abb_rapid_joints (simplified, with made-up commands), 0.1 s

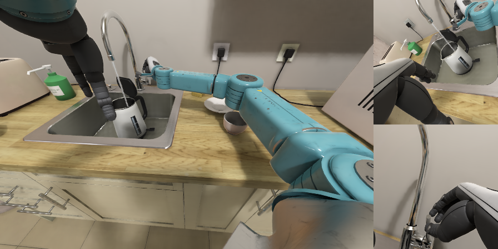R joints 108 42 -91 71 4 -42 118, 843 -327 126, 83 12 -55, 52 -53 67, 13, tips 15 36 123, 21 65 125, 4 62 125. L joints 131 -4 -64 88 75 -115 85, 467 -72 207, 0 0 -100, -100 0 0, 96, tips 15 12 123, 21 -106 124, 4 -106 125. Torso joints 146. Camera 209 -57 314, 59 -51 -63, -66 -76 0
T_ROB_R: MoveAbsJ [108.0,41.6,-90.8,71.0,4.0,-42.3,117.7], v10, fine, tool0;
T_ROB_R: g_MoveTo 13.0;
T_ROB_R: Set_thumb [15.4,35.7,123.3];
T_ROB_R: Set_index [20.7,65.0,125.0];
T_ROB_R: Set_middle [4.1,62.4,124.7];
T_ROB_L: MoveAbsJ [131.0,-3.8,-64.1,87.6,74.7,-115.4,85.0], v10, fine, tool0;
T_ROB_L: g_MoveTo 96.0;
T_ROB_L: Set_thumb [15.2,12.0,123.1];
T_ROB_L: Set_index [21.2,-105.7,124.2];
T_ROB_L: Set_middle [4.1,-106.2,125.3];
Set_torso [146.2];

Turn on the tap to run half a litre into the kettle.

T_ROB_R: MoveAbsJ [108.7,42.2,-92.4,74.8,3.7,-45.2,119.2], v200, fine, tool0;
T_ROB_R: g_MoveTo 11.2;
T_ROB_R: Set_thumb [15.0,36.9,124.5];
T_ROB_R: Set_index [20.7,65.6,125.1];
T_ROB_R: Set_middle [4.5,59.4,125.6];
T_ROB_L: MoveAbsJ [130.9,-3.7,-64.1,87.7,74.6,-115.4,85.0], v10, fine, tool0;
